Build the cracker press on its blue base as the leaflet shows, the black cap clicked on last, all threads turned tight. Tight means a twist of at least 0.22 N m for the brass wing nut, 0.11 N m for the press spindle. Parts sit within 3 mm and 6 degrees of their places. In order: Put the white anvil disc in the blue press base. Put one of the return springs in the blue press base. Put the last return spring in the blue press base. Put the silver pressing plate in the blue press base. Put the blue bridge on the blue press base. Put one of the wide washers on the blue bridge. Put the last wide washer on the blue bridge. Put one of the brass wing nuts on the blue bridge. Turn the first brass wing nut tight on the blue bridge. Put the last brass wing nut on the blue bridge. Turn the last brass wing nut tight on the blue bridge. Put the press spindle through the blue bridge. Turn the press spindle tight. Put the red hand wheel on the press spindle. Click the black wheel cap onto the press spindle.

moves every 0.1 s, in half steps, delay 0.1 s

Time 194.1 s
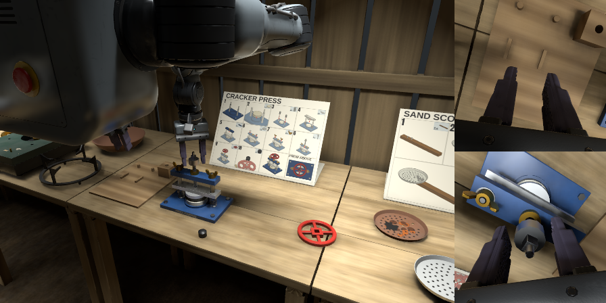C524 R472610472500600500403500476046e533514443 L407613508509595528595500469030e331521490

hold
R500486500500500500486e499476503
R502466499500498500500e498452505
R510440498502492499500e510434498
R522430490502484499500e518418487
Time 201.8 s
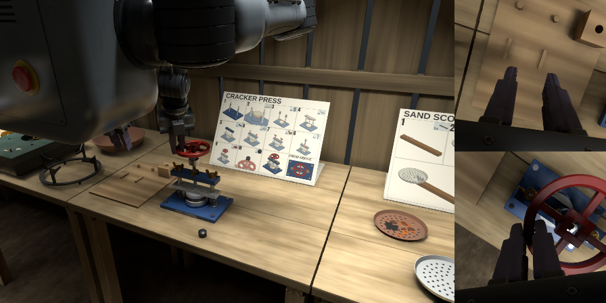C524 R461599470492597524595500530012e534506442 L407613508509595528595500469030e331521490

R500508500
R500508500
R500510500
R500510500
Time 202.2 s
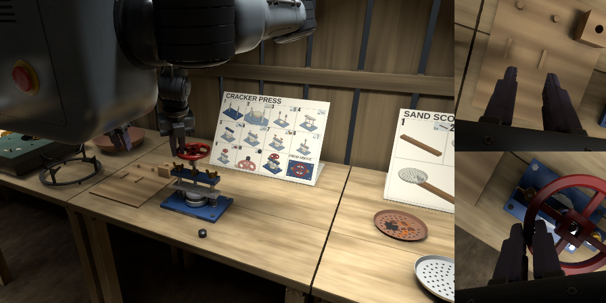C524 R461601470492597524595500530012e534507442 L407613508509595528595500469030e331521490

R500510500
R502508499
R500498500
hold
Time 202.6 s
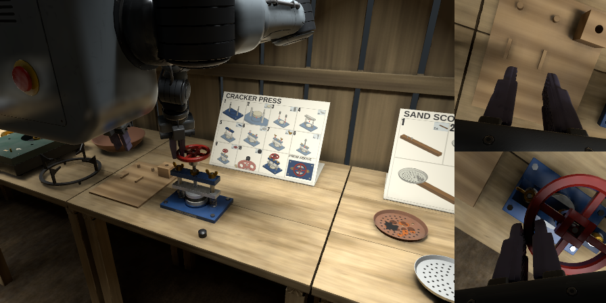C524 R461603470493597524595500530012e534509442 L407612508509595528595500469030e331521490

hold
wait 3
R502500499
R503502496500502500500
R504502498
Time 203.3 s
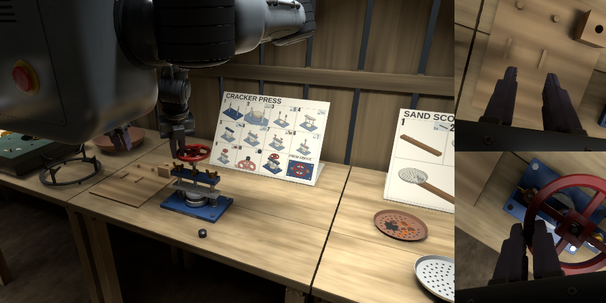C524 R461602470492597524595500530012e534509442 L407612508509595528595500469030e331521490

hold
R501500502
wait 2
R498502501
hold
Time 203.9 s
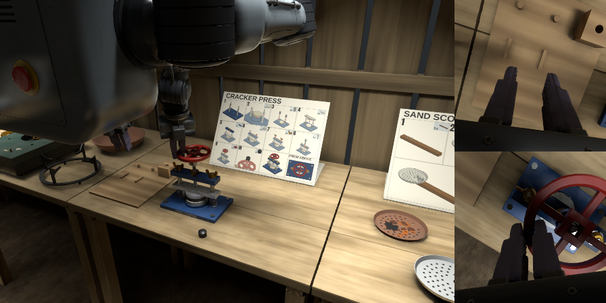C524 R461602470492597524596500529012e534509442 L407613508509595528595500469030e331521490

R497500499
hold
R499500498
hold
hold
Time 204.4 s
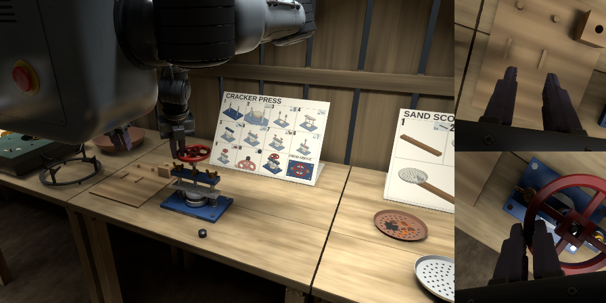C524 R461602469492597524596500529012e534509442 L407613508509595528595500469030e331521490

hold
R500504500
R500506500
R500510500
R500498500
hold
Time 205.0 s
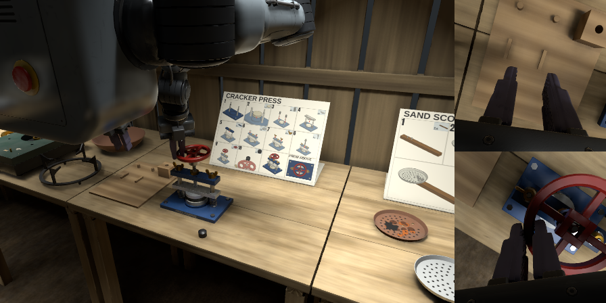C524 R461603470493597524596500529012e534509443 L407612508509595528595500469030e331521490

hold
hold
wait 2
R501500502
R502502504502498499500
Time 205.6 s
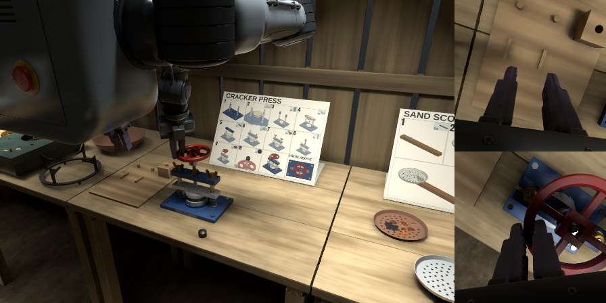C524 R461602469492597524596501529012e534509442 L407612508509595528595500469030e331521490

R499502503
hold
R499502498
R498500496
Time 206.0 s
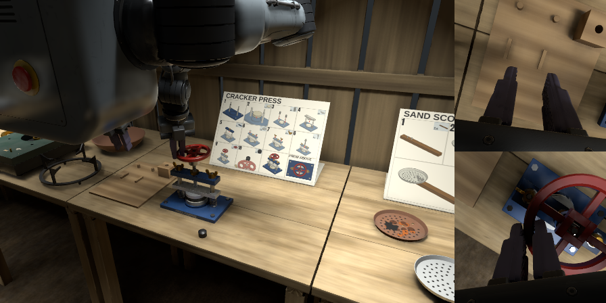C524 R461603470493597525595500530012e534509442 L407612508509595528595500469030e331521490

R500500496
hold
R503500501
R504500503
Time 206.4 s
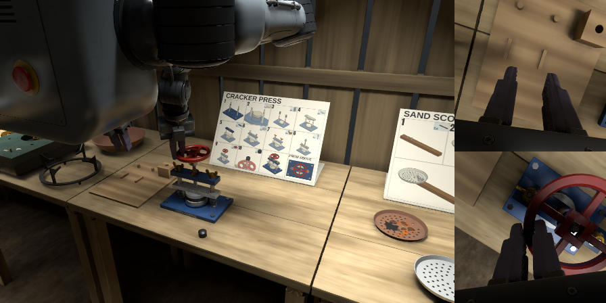C524 R461603469492597524595500530012e534509442 L407613508509595528595500469030e331521490

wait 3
R501498502
hold
R501500502500500500500
hold
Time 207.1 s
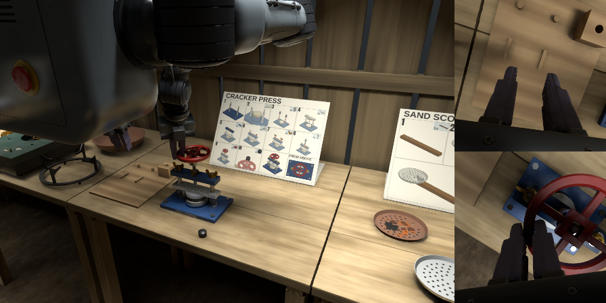C524 R461603470492597524595500530012e534509442 L407613508509595528595500469030e331521490

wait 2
R501502502
R501506502
R501508502
R501508502
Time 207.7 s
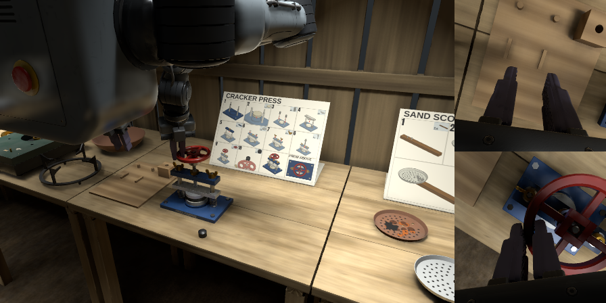C524 R461604470492597524595501530012e535510442 L407613508509595528595500469030e331521490

R501508502
R501508502
hold
hold
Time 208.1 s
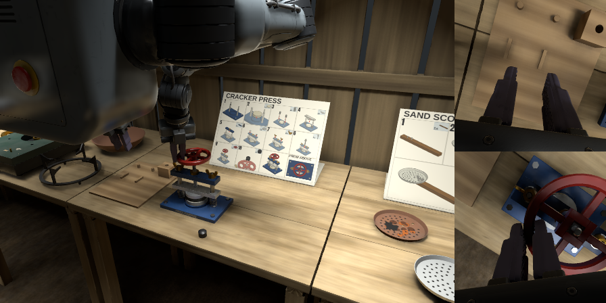C524 R461605470492597524595501530012e534511442 L407613508509595528595500469030e331521490

hold
R501500502502500499510
R501500502502500499509
hold
hold
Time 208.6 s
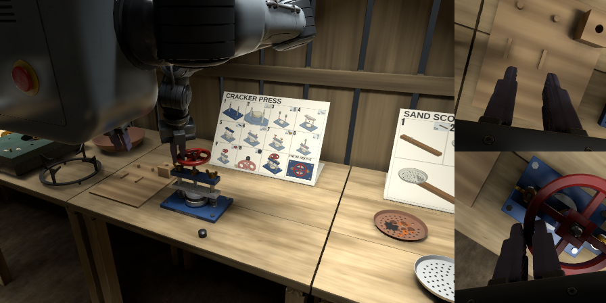C524 R461606470492597524595500530012e534511442 L407613508509595528595500469030e331521490

hold
hold
hold
hold
R500484500498500501533
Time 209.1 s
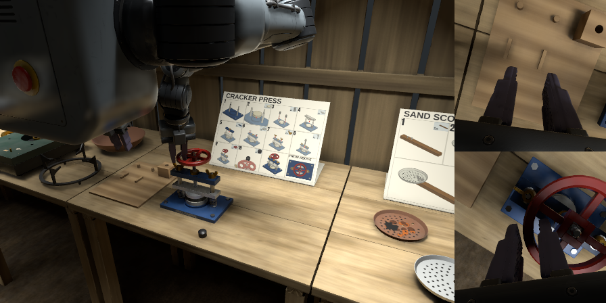C524 R461606470492597525595500530021e534511442 L407613508509595528595500469030e331521490

R502466495
R513454476500504500500
R527456450502506499500
R541490423502508499500
